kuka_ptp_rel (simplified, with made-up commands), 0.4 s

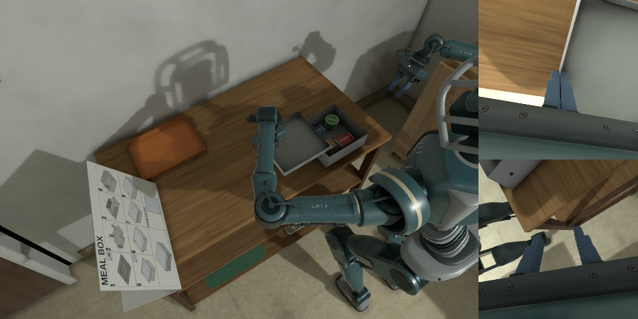R joints 84 67 -80 103 -65 78 -35, 438 -240 116, -3 52 -85, 93 -30 -21, 46. L joints 93 67 -85 100 -85 97 35, 446 349 117, -1 -3 -100, 1 -100 3, 0. Torso joints 301. Base. Camera -105 695 1075, 51 -21 -83, -48 -87 -8

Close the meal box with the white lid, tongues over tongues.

R: PTP_REL {A1 -10.16, A2 -0.21, A3 0.80, A4 -4.51, A5 19.65, A6 -11.71, A7 8.80}
L: PTP_REL {A1 1.30, A2 -9.89, A3 -1.72, A4 5.23, A5 0.74, A6 -1.77, A7 16.03}
L: GRIP(0.3)
